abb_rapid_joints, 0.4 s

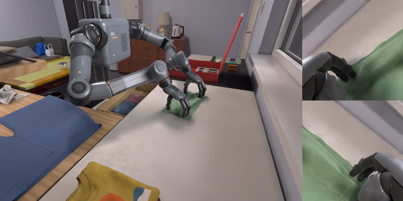R joints 20 50 -42 122 16 -81 67, 535 -181 777, 0 0 -100, 99 -16 0, 79, tips 17 0 124, 28 93 125, 6 96 125, -17 94 121. L joints 54 48 -73 110 29 -66 73, 580 40 776, 1 -2 -100, -98 18 -1, 76, tips 17 0 123, 27 -90 125, 6 -95 124, -16 -89 121. Torso joints 553. Base. Camera 673 -876 1199, -33 82 -47, 93 37 0
T_ROB_R: MoveAbsJ [19.8,49.5,-41.6,122.4,16.4,-81.4,66.7], vmax, fine, tool0;
T_ROB_R: g_MoveTo 78.5;
T_ROB_R: Set_thumb [16.8,-0.2,123.8];
T_ROB_R: Set_index [27.8,93.4,124.7];
T_ROB_R: Set_middle [5.6,96.3,124.8];
T_ROB_R: Set_ring [-16.8,93.5,121.4];
T_ROB_L: MoveAbsJ [53.6,47.5,-72.6,110.0,28.9,-65.7,73.4], vmax, fine, tool0;
T_ROB_L: g_MoveTo 75.7;
T_ROB_L: Set_thumb [17.0,-0.3,123.1];
T_ROB_L: Set_index [27.5,-89.8,124.9];
T_ROB_L: Set_middle [5.6,-95.1,123.8];
T_ROB_L: Set_ring [-16.3,-88.8,120.9];
Set_torso [553.1];
Set_base [0.0,0.0,0.0];

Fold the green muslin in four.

T_ROB_R: MoveAbsJ [19.8,49.5,-41.6,122.2,16.7,-81.4,66.6], vmax, fine, tool0;
T_ROB_R: g_MoveTo 75.9;
T_ROB_R: Set_thumb [16.8,3.4,123.8];
T_ROB_R: Set_index [27.9,90.7,124.7];
T_ROB_R: Set_middle [5.6,96.1,124.5];
T_ROB_R: Set_ring [-16.8,88.8,121.3];
T_ROB_L: MoveAbsJ [53.4,47.5,-72.7,110.0,28.7,-65.6,73.5], vmax, fine, tool0;
T_ROB_L: g_MoveTo 37.5;
T_ROB_L: Set_thumb [17.8,-31.2,121.3];
T_ROB_L: Set_index [26.5,-73.9,123.8];
T_ROB_L: Set_middle [5.6,-84.7,123.9];
T_ROB_L: Set_ring [-16.3,-85.8,120.9];
Set_base [-0.2,0.0,0.0];
